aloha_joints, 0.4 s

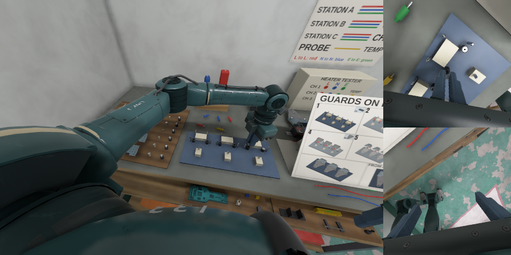R joints 65 77 -59 127 89 -98 48, 346 -320 109, 0 0 -100, 0 -100 0, 110. L joints 86 7 -91 69 86 -87 13, 524 -5 55, 2 0 -100, -74 -67 -1, 9. Torso joints 376. Base. Head 29 43. Camera 102 41 460, 64 36 -68, 49 -87 0
[1.501, 0.127, -1.589, 1.197, 1.499, -1.510, 0.232, 0.08, 1.128, 1.344, -1.027, 2.211, 1.558, -1.717, 0.841, 1.00, 0.376, 0.000, 0.000, 0.000, 0.513, 0.751]

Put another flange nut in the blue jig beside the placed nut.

[1.478, 0.125, -1.597, 1.187, 1.483, -1.490, 0.227, 0.05, 1.128, 1.344, -1.027, 2.211, 1.558, -1.717, 0.841, 1.00, 0.376, 0.000, 0.000, 0.000, 0.513, 0.751]
